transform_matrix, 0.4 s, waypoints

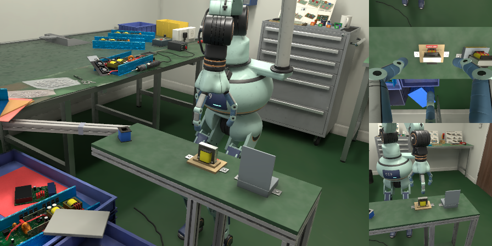R 429 274 146, 1 0 -100, 36 93 1, 102, tips 0 -59 147, 51 29 147, -51 29 147. Base. Camera 1164 827 525, -69 -61 -39, -68 73 6
matrix: -0.934 0.356 0.008 0.429 0.356 0.934 0.005 0.274 -0.005 0.007 -1.000 0.146; gripper: 0.102; thumb: 0.000 -0.059 0.147; index: 0.051 0.029 0.147; middle: -0.051 0.029 0.147
base: 0.000 0.000 0.000

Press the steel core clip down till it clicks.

matrix: -0.935 0.356 0.003 0.409 0.356 0.935 0.002 0.263 -0.002 0.003 -1.000 0.174; gripper: 0.104; thumb: 0.000 -0.060 0.147; index: 0.051 0.030 0.147; middle: -0.052 0.030 0.147
